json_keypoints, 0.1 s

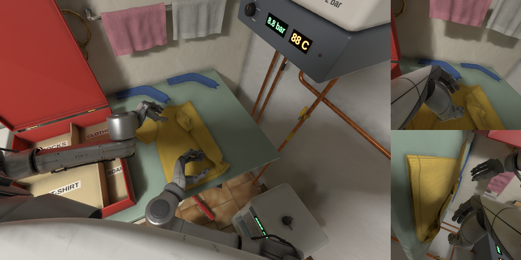R 396 61 84, 61 -72 -33, 77 64 2, 33, tips 15 28 133, 24 76 135, 6 79 135, -11 77 131. L 569 280 104, 46 -55 -70, -71 -70 8, 40, tips 14 -23 134, 25 -79 136, 7 -80 135, -12 -80 132. Base. Head 14 54. Camera 124 21 687, 56 14 -82, 25 -97 0
{"right": {"points": [322.8, 147.6, 123.2, 375.9, 44.3, 83.1, 416.5, 78.2, 84.3], "thumb": [15.0, 28.4, 133.4], "index": [24.4, 75.8, 134.7], "middle": [6.4, 79.4, 134.9], "ring": [-11.3, 76.9, 131.3]}, "left": {"points": [514.5, 345.3, 188.2, 547.8, 258.7, 106.3, 591.0, 300.7, 101.8], "thumb": [14.0, -22.8, 133.7], "index": [24.9, -78.8, 135.6], "middle": [6.5, -80.0, 135.2], "ring": [-11.5, -80.2, 131.6]}, "base": [0.0, 0.0, 0.000], "head": [0.251, 0.951]}

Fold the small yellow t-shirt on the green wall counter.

{"right": {"points": [319.1, 148.2, 156.2, 364.9, 47.6, 100.3, 412.0, 86.7, 102.2], "thumb": [14.2, 22.0, 133.8], "index": [24.8, 79.9, 135.3], "middle": [6.5, 79.2, 134.9], "ring": [-11.4, 80.7, 131.3]}, "left": {"points": [513.6, 347.0, 215.7, 537.1, 270.8, 120.9, 582.2, 312.4, 118.5], "thumb": [13.8, -22.1, 133.8], "index": [24.8, -79.0, 135.7], "middle": [6.5, -79.9, 134.9], "ring": [-11.6, -80.0, 131.7]}}
